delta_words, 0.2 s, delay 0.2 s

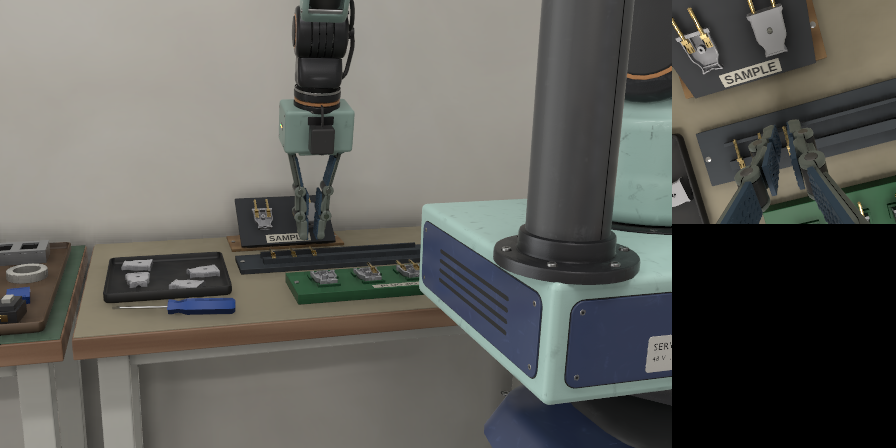R -34 272 1063, -5 98 20, 97 0 23, 11. Base. Camera 1179, 0 25 97, 100 -1 0

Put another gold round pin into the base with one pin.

R down 8 ccw 1
